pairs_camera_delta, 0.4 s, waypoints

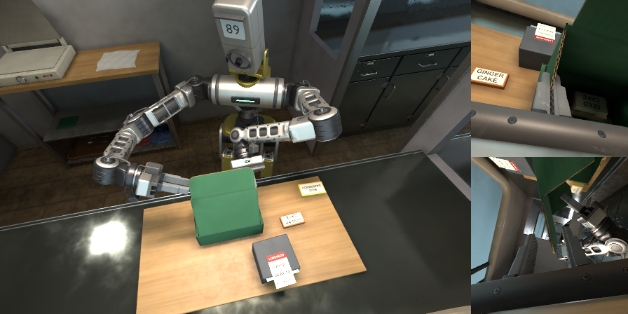R -147 84 645, 94 23 26, -16 -39 91, 37. L 62 122 754, 22 95 -24, -97 19 -14, 2. Base. Camera 1731, -4 -63 -78

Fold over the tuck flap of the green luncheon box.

R: position x=+26 y=+7 z=+7 rotation rx=-0.1 ry=+0.3 rz=+0.5 grip=-7 | L: position x=+0 y=+1 z=+2 rotation rx=+1.1 ry=-0.6 rz=+0.0 grip=-2 | base forward=+0 left=+0 turn_left=+0.0
